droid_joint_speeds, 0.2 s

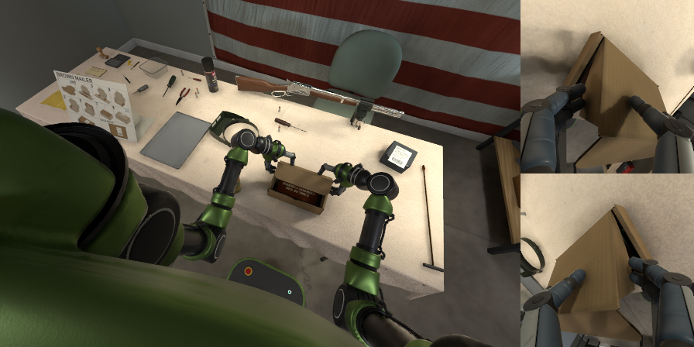R joints -3 5 104 54 -74 124, 549 -61 903, 13 37 -92, -45 -80 -39, 61, tips 0 -40 146, 12 38 147, -12 39 147. L joints 6 3 105 57 -79 121, 544 124 902, 15 -37 -92, 49 -78 39, 62, tips 0 40 145, 12 -38 147, -12 -39 147. Torso joints 638. Base. Head 24 60. Camera 94 27 1627, 45 20 -87, 41 -91 0

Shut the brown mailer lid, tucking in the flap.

[-0.02, -0.17, -0.02, -0.01, 0.23, -0.19, 0.53, 0.000, 0.000, 0.000, 0.000, 0.000, 0.000, 0.000, -0.006, -0.002, -0.02, -0.18, -0.02, -0.03, 0.23, -0.19, 0.53, 0.000, 0.000, 0.000, 0.000, 0.000, 0.000, 0.000, 0.000, 0.000, 0.000, 0.000, 0.000, 0.00, 0.00, 0.00]
